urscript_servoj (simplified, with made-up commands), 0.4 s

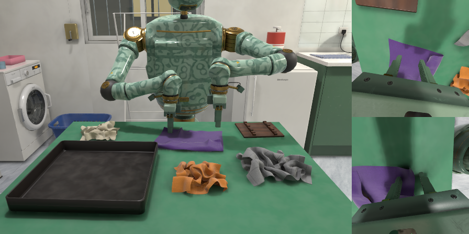R joints 56 19 -71 113 103 -135 41, 374 -45 13, 0 -1 -100, -100 -1 0, 46. L joints 86 40 -88 113 111 -106 17, 444 151 75, 1 0 -100, 100 0 1, 46. Torso joints 283. Base. Camera 1461 57 479, -93 -7 -36, -7 100 -1
right: servoj([0.9859, 0.3318, -1.2406, 1.9657, 1.7995, -2.3637, 0.7197])
right: rq_move(148)
left: servoj([1.4943, 0.6926, -1.5308, 1.9673, 1.9343, -1.8567, 0.2905])
left: rq_move(149)
set_torso([0.283])
set_base([0.000, 0.000, 0.0000])

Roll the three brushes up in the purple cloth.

right: servoj([0.9848, 0.3318, -1.2400, 1.9641, 1.7992, -2.3632, 0.7181])
left: servoj([1.5060, 0.6839, -1.5380, 1.9823, 1.9508, -1.8620, 0.3238])
set_base([0.000, 0.000, -0.0001])
